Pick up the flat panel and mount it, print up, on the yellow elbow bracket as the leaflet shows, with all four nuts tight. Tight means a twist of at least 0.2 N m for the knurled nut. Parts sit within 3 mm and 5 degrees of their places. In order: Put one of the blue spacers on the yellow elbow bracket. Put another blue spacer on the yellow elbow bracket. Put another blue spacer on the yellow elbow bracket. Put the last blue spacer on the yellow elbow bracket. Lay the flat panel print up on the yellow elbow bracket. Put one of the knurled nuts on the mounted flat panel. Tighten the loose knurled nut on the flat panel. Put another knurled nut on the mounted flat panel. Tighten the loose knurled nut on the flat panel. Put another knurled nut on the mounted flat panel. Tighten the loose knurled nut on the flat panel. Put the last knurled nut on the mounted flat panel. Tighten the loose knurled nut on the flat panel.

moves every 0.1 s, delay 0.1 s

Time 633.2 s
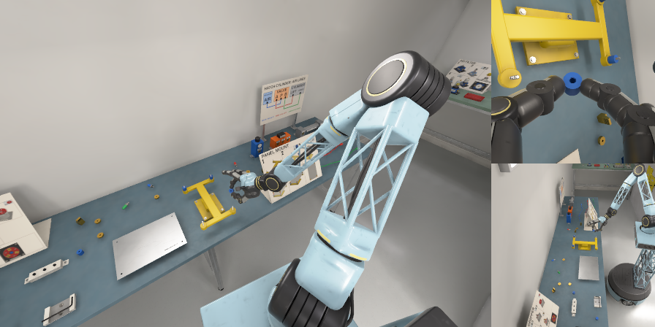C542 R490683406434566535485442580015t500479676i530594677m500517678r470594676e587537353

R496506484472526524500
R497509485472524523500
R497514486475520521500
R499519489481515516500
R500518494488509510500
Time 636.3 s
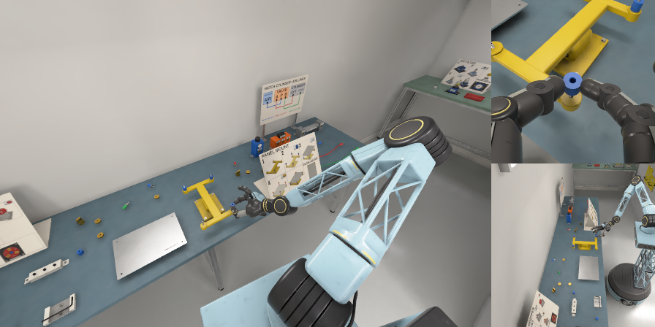C542 R493701396424553537544500590015t500479676i530594677m500517678r470594676e622578360

R500514500
R500509500
hold
hold
hold
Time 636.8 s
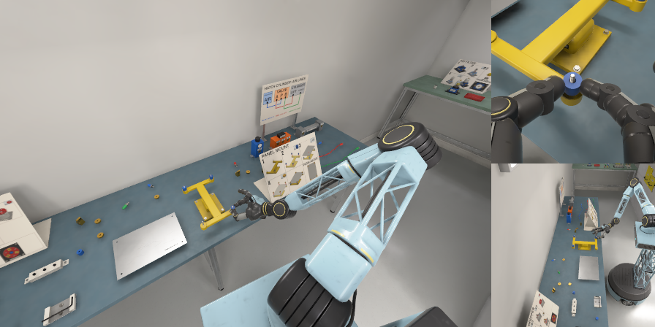C542 R493706396424553537544500590015t500479676i530594677m500517678r470594676e622582362

Rt500503499m500496499
Rt500499500m500499500
Rm500501500
Rt500499500
Rt500499500m500501500
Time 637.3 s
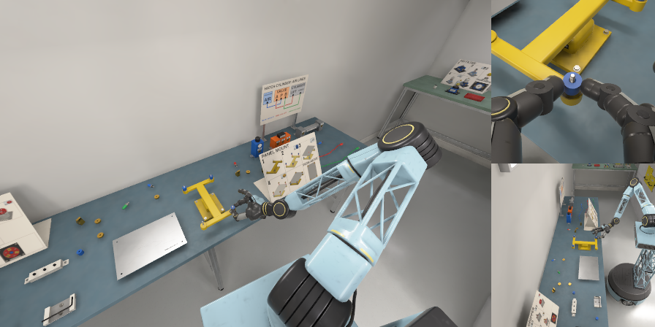C542 R493706396424553537544500590018t500478676i530594677m500519678r470594676e622582362

Rt500499500m500501500
Rt500495500i500502499m500505500r500502499
Rt500492500i500516492m500509500r500515492
Rt500491500i500517491m500510500r500517491
Ri500516490r500517490
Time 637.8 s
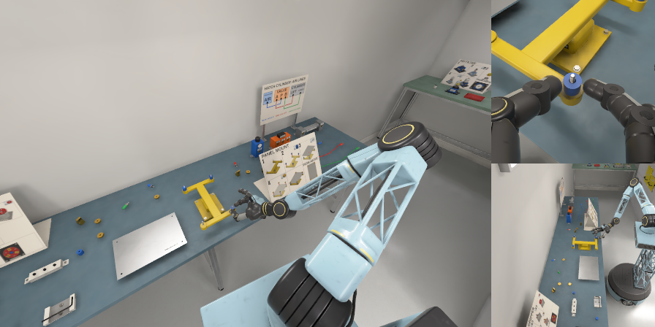C542 R493706396424553537544500590029t500472676i530604672m500525678r470602673e622582362

Ri500513491r500515489
Ri500513490r500513490
Ri500509492r500510492
Ri500505496
R498492498500499499500i500504496
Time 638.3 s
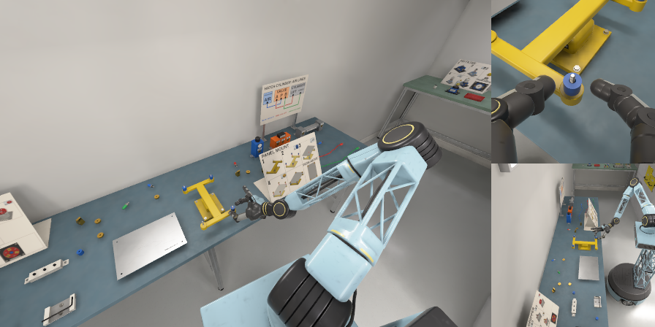C542 R493706396424553537544500590039t500467676i530621660m500530678r470623658e622582362

R494479495501498497500
R482471493502496495500e473458500
R466473492503493494500i500505496e454455511
R455478494503491493500e438455519
R450482495504491493500i500503497e431458520
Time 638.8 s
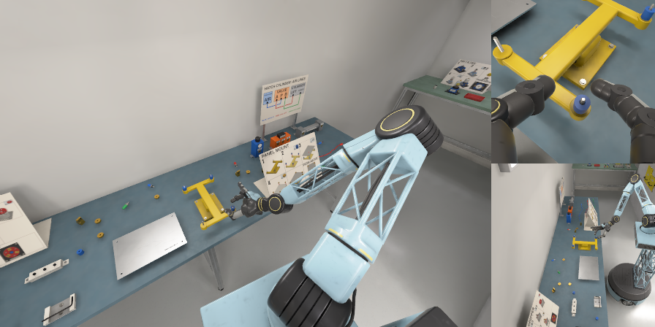C542 R483695393425557533537494593039t500467676i530623658m500530678r470624657e604563365

R450485496504491493500
R451488496504491493500
R449490497503491493500
R448492495503491493500
R447492494503491493500
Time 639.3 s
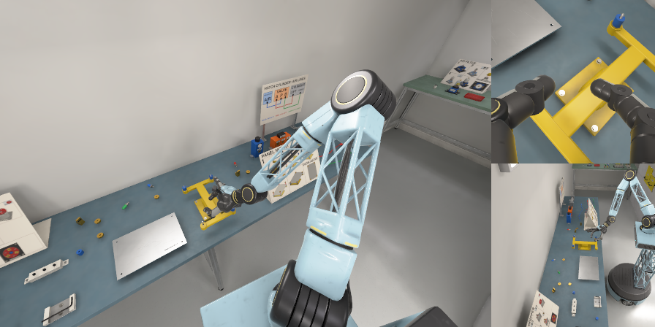C542 R457688391427564525520485597039t500467676i530625657m500530678r470624657e570547371

R447493493502491493500
R446494492501491494500
R445496491501491494500
R445496490501491494500
R444498487500491494500
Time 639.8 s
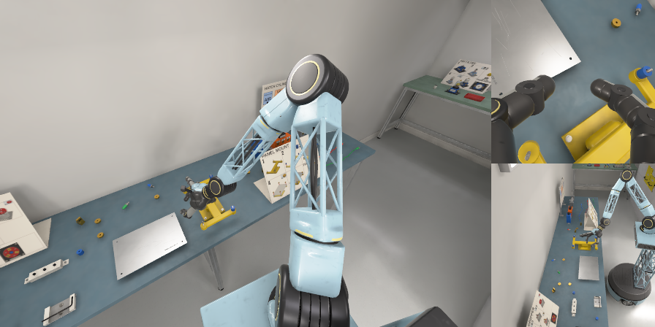C542 R432686387431571516504481598039t500467676i530625656m500530678r470624657e545542371

R445500486499492494500
R445501485499493494500
R444503483498493494500
R443504480498493494500
R442506480498492494500
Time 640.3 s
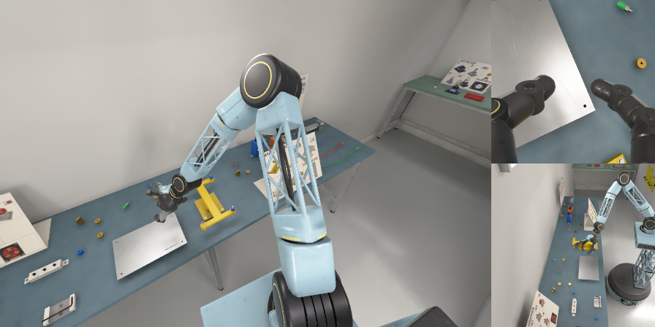C542 R400686379438579503486485598039t500467676i530625656m500530678r470624657e512542368

R439506479498492494500
R437506479498492494500
R436507479498491494500
R435507479499490494500
R435508480499489494500
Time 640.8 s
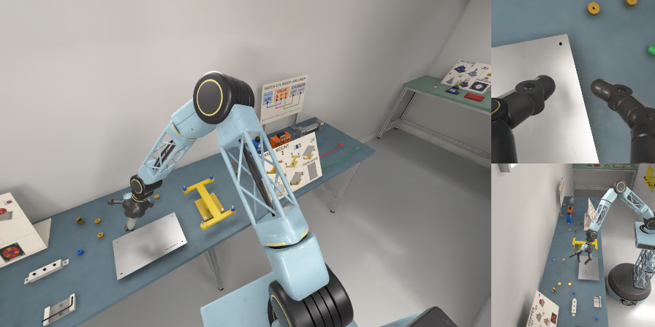C542 R368690367448585490469492595039t500467676i530625656m500530678r470624657e484552364

R434508479499489495500
R435510480500489496500e451541492
R437511481500489497500
R440512482500489497500
R445514484500490498500
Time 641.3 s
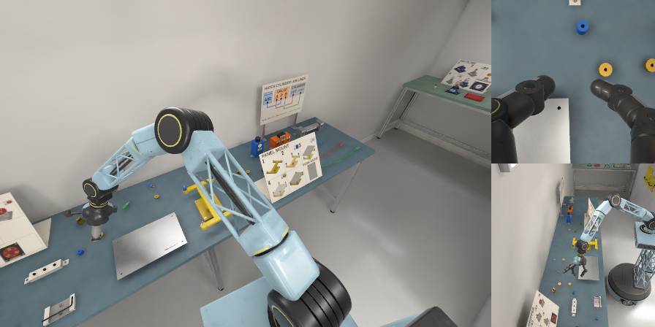C542 R337694358458589480451496587039t500467676i530625656m500530678r470624657e463569360

R450518485500491498500
R458522488499492499500
R469526491500494500500
R482524496500497500500
R493513498
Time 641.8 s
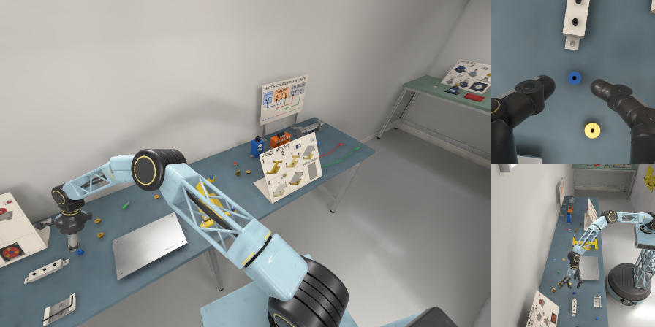C542 R313706350466590472437500578039t500467676i530625656m500530678r470624657e441599351

hold
R501499501
hold
hold
R501511500t500501500m500498500
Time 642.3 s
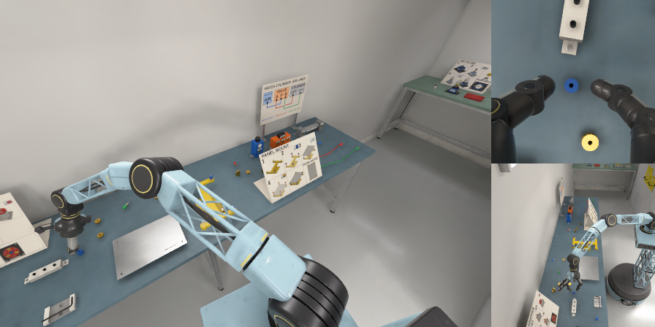C542 R312708350466590472437500578039t500467676i530625656m500530678r470624657e440600351

R503522500t500502499i500499501m500497499
R503530500t500508498i500496504m500489497r500497503
R502528500t500503500i500500501m500498500r500501500
R501521500t500505499i500498502m500493498r500498502
R501515500t500499501i500501499m500504502r500501499
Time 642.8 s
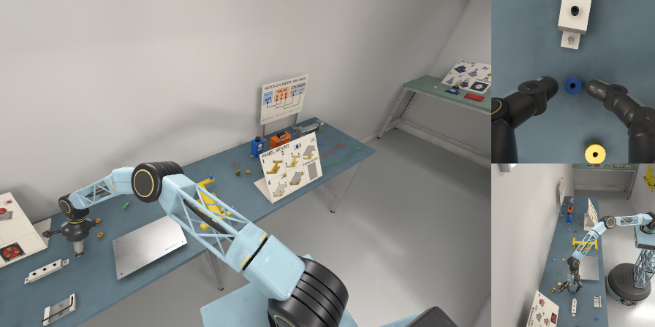C542 R313718350466590472437500578028t500472675i530623658m500523677r470624658e439606351

R500507501m500503501
Rr500503497
Ri500502498
Rr500503497
Rt500501500m500499500r500503498
R500501499t500504500m500495500
